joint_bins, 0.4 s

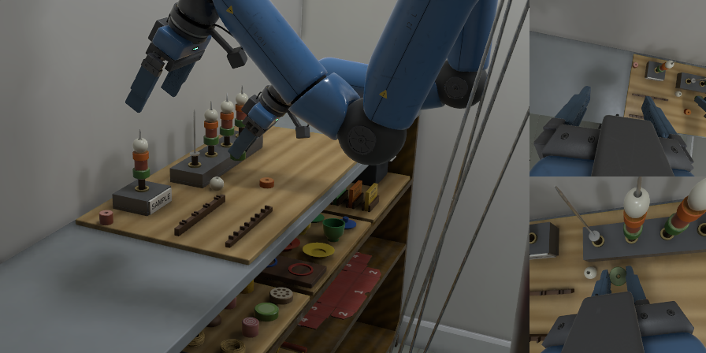R joints 10 -7 102 2 -59 -3, 512 -285 85, 57 -7 -82, -12 -99 0, 30. L joints -12 13 122 0 -105 0, 549 117 308, 49 -10 -87, -21 -98 0, 94. Torso joints 803. Base. Camera 108 1289 651, 20 -91 -36, -97 -22 2

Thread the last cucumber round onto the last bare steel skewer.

114 148 159 119 77 143 76 128 128 128 128 128 128 255 128 128 128 128
